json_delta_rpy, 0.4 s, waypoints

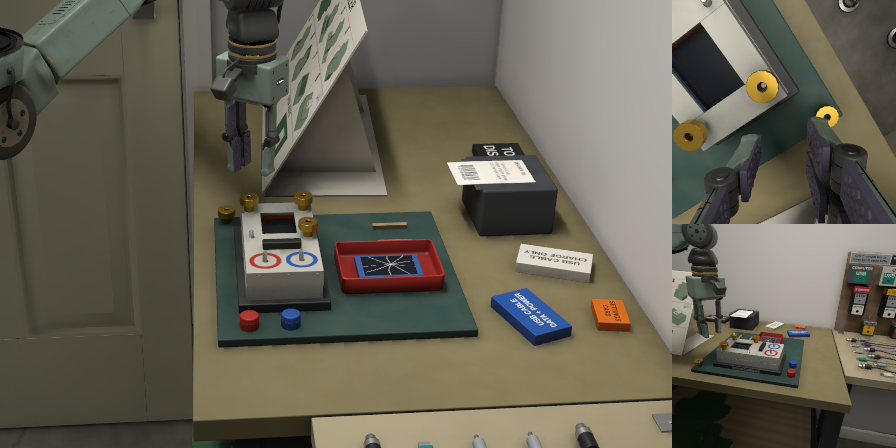R 531 -235 124, 0 0 -100, -53 84 0, 32. Camera -84 -1502 767, 45 76 -47, 87 -50 2

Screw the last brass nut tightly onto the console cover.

{"arm": {"position": {"x": -19.2, "y": 31.6, "z": -7.9}, "rotation": {"roll": 0.3, "pitch": 0.0, "yaw": 56.2}}}
